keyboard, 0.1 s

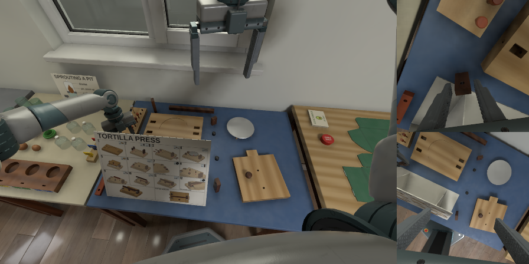R 64 270 391, 0 100 0, 98 0 20, 128. L -317 695 432, 17 95 -26, 84 0 54, 44. Base. Head -12 53. Camera 746, 0 80 60, 100 0 0

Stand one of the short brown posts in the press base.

L> x40
